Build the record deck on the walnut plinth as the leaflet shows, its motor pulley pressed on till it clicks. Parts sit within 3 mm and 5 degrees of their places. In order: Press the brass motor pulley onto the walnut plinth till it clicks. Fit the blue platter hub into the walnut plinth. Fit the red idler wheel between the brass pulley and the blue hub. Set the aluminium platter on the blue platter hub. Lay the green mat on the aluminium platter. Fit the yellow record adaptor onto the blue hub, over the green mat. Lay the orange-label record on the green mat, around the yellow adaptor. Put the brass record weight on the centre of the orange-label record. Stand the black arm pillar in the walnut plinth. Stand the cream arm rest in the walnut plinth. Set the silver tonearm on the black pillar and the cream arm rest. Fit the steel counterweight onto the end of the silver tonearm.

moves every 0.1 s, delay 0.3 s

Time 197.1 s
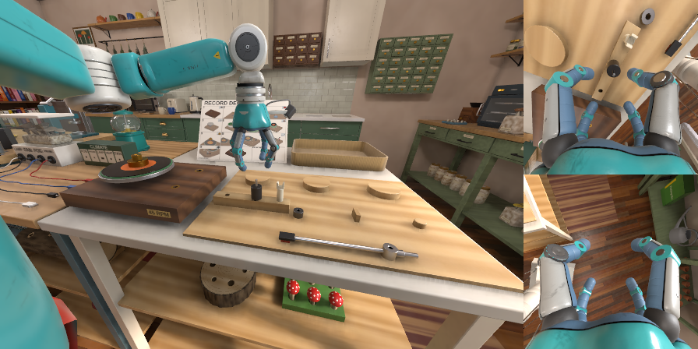C523 R630486232541587527533513407076t500455623i544500623m500544623r455500623e615459147 L494533350501600502584500446064t500538623i539500623m500461623r462500623e422491342 E540523

L499500500
hold
hold
L500503499t500493500i493500500m500507500r507500500
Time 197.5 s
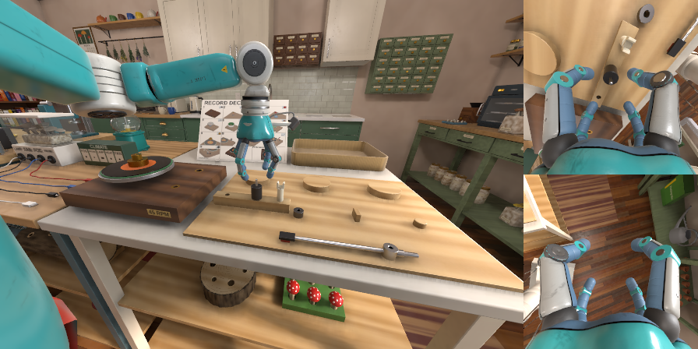C523 R630486232541587527533513407076t500455623i544500623m500544623r455500623e615459147 L495538350499600500582500443064t500538623i539500623m500461623r462500623e425494342 E540523

L500509499t500495500i496500500m500504500r504500500
L500515500499500499500t500496500i493500499m500507499r507500499
L500518500t500498500i497500500m500503500r503500500
L500517499t500496500i496500500m500504500r504500500
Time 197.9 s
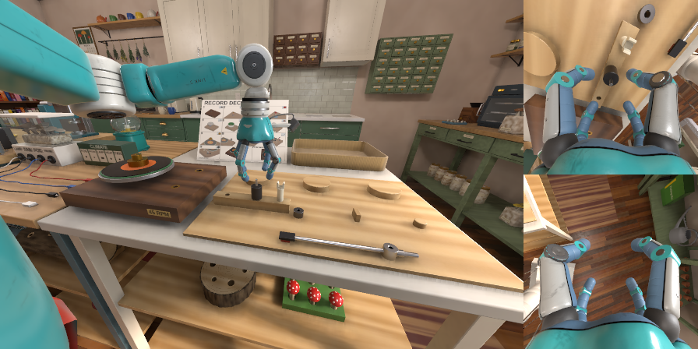C523 R630486232541587527533513407076t500455623i544500623m500544623r455500623e615459148 L495539350500600500582500443058t500535623i536500623m500464623r464500623e425495342 E540523

L500514499i496500501m500504501r504500501
L499511500t500496500i496500500m500504500r504500500
L499507500t500499500i498500500m500501500r502500500
L500503499t500495499i492500498m500508498r508500498
